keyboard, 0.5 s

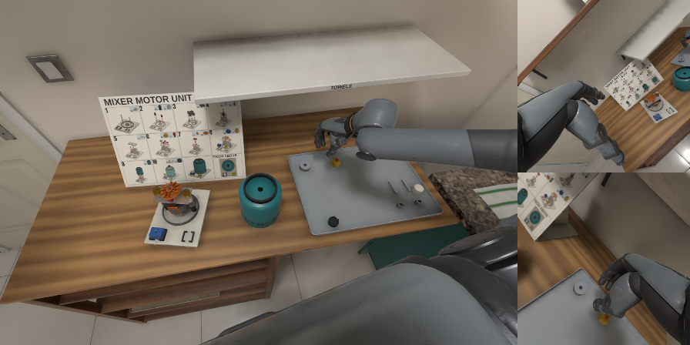R 209 548 501, -1 100 -1, -44 0 90, 27, tips 17 25 124, 26 69 125, 6 69 125, -13 40 67. L -423 108 137, -1 100 0, -1 0 -100, 96, tips 17 13 122, 29 -106 123, 6 -107 125, -18 -107 121. Base. Head -20 54. Camera 1591, 0 80 59, 100 0 0

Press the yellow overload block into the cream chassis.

R> d75 f59 w30 e7
